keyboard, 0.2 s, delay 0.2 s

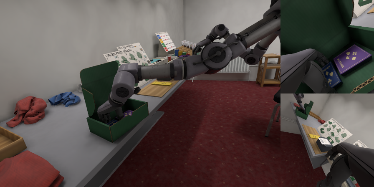R 456 225 1282, -18 98 -2, -98 -18 -12, 72, tips 15 3 124, 24 90 125, 5 91 125, -11 40 66, -27 38 60. L -150 353 589, -1 100 2, 79 2 -61, 82, tips 15 5 124, 25 -93 125, 5 -92 125, -12 -42 61, -27 -39 55. Base. Camera 1150, -4 36 93, 99 11 0

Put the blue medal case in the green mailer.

R> x1 L> r5 x12 thumb 0 -7 1 index 0 4 1 middle 0 6 0 ring 0 0 -2
